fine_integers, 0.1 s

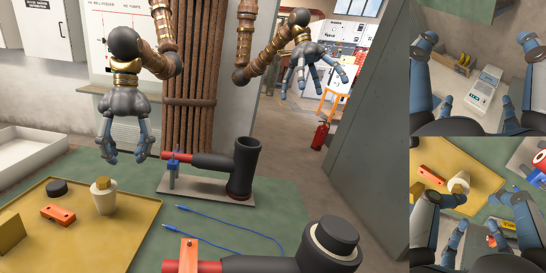R 745 -297 193, 25 -2 -97, 58 81 13, 69, tips 0 -45 179, 44 0 179, 0 44 179, -44 0 179. L 562 370 364, 50 13 -85, -68 -54 -49, 195, tips 0 110 179, 110 0 179, 0 -110 179, -110 0 179. Camera 1261 -216 497, -88 23 -43, 20 97 10
74536,-29740,19267,9011,27469,867,6927,0,-4451,17881,4375,-17,17867,16,4437,17885,-4422,-11,17884,56165,36998,36398,-24157,12466,-5679,19540,0,10977,17882,10982,1,17879,2,-10983,17879,-10982,2,17880

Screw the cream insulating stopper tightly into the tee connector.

74981,-32949,18040,9486,28964,220,7003,0,-4503,17918,4427,-18,17881,16,4492,17900,-4494,-11,17900,56147,36976,36410,-24161,12462,-5681,19540,0,10979,17881,10987,1,17877,2,-10987,17877,-10987,2,17877
